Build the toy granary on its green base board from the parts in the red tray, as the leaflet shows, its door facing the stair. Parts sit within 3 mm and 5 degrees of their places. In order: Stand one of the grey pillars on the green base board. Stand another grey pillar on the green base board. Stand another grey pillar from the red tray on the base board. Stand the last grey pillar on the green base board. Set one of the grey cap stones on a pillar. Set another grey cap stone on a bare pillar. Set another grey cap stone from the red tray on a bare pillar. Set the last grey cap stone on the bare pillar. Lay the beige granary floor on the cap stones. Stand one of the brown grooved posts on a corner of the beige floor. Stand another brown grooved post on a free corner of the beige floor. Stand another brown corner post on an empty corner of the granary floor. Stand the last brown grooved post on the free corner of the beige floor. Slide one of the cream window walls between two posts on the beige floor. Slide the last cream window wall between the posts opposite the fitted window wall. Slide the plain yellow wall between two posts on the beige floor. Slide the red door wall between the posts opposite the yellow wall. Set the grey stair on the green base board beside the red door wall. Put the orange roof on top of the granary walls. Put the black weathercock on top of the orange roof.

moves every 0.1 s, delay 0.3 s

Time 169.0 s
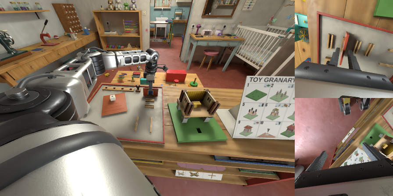C543 R587526244500600500427500569110e595484173 L502603379499600500490500400026e444540338 E543543

hold
hold
L500500500500500500474
hold
hold
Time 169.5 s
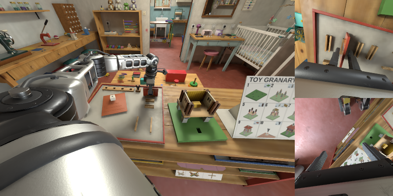C543 R587526244500600500427500569110e595484173 L502608379499600500491500400026e444541338 E543543

hold
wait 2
L500493500
L501485500
L502475499500499499500
L502467498
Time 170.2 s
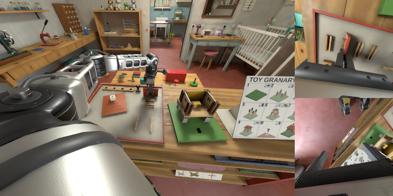C543 R587526244500600500427500569110e595484173 L502608379499600500490500400005e444541338 E543543

L506459494500499499500e497482501
L512454489500498499500e502481502
L518454483
L524459478499498499500
L529466473499498499500
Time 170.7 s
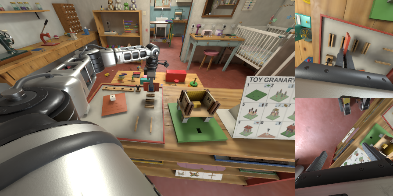C543 R587526244500600500427500569110e595484173 L504593377501600500492500400005e443536338 E543543

L533472470500498499500
L536477468500498499500
L537482466500498499500
L538487465500498499500
L538490464500498499500
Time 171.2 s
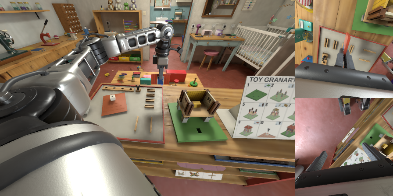C543 R587526244500600500427500569110e595484173 L517572365502600500496500400005e449529339 E543543

L538490464499498499500
L539491464499498498500
L539491465500498498500
L538492465500498499500
L535495467500498499500
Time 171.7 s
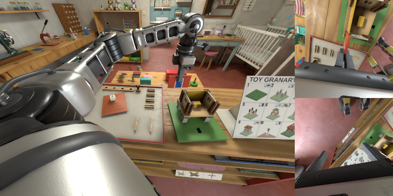C543 R587526244500600500427500569110e595484173 L535565348504600500499500400005e465526339 E543543

L531499471
L523504479500499499500
L515509486500499499500
L507511493
L502509498
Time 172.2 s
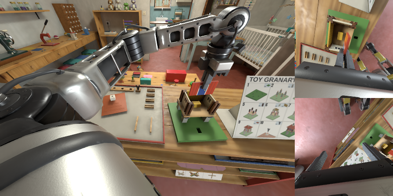C543 R587526244500600500427500569110e595484173 L557562328506600500503500400005e484524335 E543543

hold
hold
hold
L500501500
L500504501
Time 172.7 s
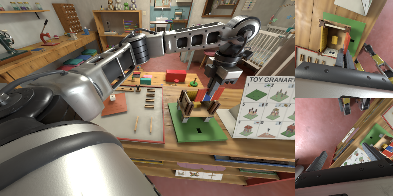C543 R587526244500600500427500569110e595484173 L561566324506600500504500400005e487526333 E543543

L500506501
L500506500
L499505500
L499506500
L499505500
L498502500
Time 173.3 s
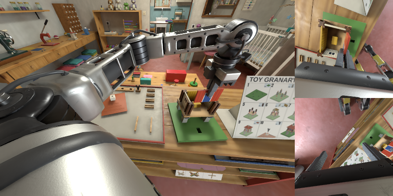C543 R587526244500600500427500569110e595484173 L561568324507600500504500400005e487527334 E543543

L499501500500500501500
L500502500500500503500
L501504500500500504500
L502504500500500504500
L502505500500500503500
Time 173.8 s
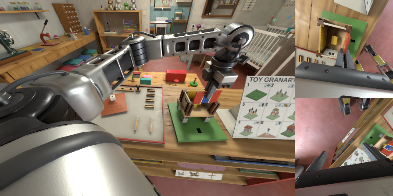C543 R587526244500600500427500569110e595484173 L560570324506600500504500400005e487528334 E543543

L501505500500500502500
L501504500
hold
hold
hold
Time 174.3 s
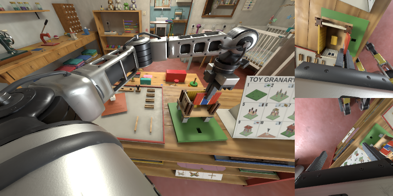C543 R587526244500600500427500569110e595484173 L561572324500600500504500400005e490528332 E543543

L500507500
L500515500
L500522500
L500525500
L500524500
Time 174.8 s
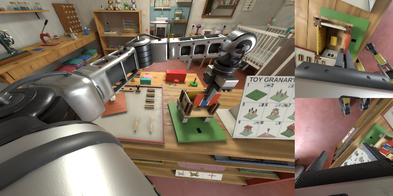C543 R587526244500600500427500569110e595484173 L561575324500600500504500400005e490529332 E543543

L500519500
L500512500
L499507500
L500503500
hold
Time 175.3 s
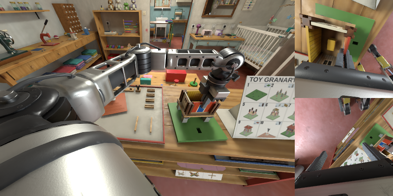C543 R587526244500600500427500569110e595484173 L561585324500600500504500400005e490534332 E543543

hold
L500501500500500499515
hold
hold
hold
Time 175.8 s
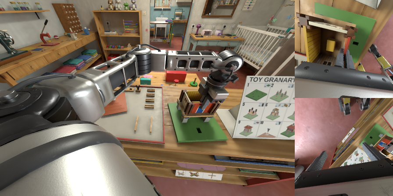C543 R587526244500600500427500569110e595484173 L561587324499600500504500400005e490535332 E543543

hold
hold
hold
L500491500
L499480500500501500500
L491471501500504500500
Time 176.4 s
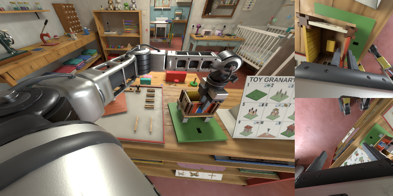C543 R587526244500600500427500569110e595484173 L561587324500600500504500400020e490535333 E543543

L480468502500507501500
L464477505500511501500
L452491506499514501536e456494514
L446501507499514501500
L446506506500514501500
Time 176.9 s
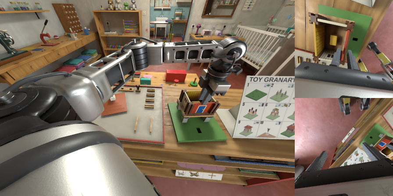C543 R587526244500600500427500569110e595484173 L559578324500600500500500400020e486530334 E543543

L446508506500515502500
L446508507500515502500
L445508507500514501500
L446509506500514501500
L446509506500515502500
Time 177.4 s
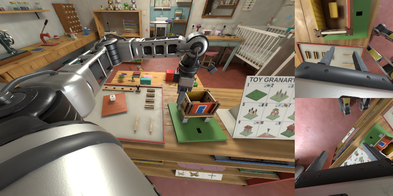C543 R587526244500600500427500569110e595484173 L530576328499600501472500404056e460530340 E543543

L446508507500515502500
L446507507500514501500
L446508507500514501500
L447508507501514501500
L446508507501515501500
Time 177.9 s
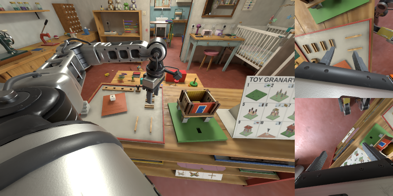C543 R587526244500600500427500569110e595484173 L500580332497600502447500415056e430532334 E543543

L446507507500515501500
L446507506500514501500
L447508506501514501500e465495454
L446508507501515501500e472496454
L446507508501515501500e477496455
